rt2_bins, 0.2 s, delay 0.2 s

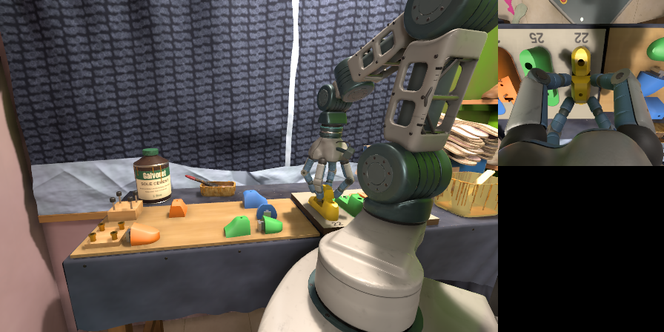R 198 -319 85, 2 -2 -100, 100 -7 2, 45, tips 0 -34 156, 33 0 157, 0 30 157, -31 0 157. Base. Camera 55 339 324, 51 -82 -25, -85 -53 1

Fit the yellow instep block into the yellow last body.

0 128 128 124 128 128 128 207 128 128 128 128 128 127 128 128 127 128 128 128 128 128 128
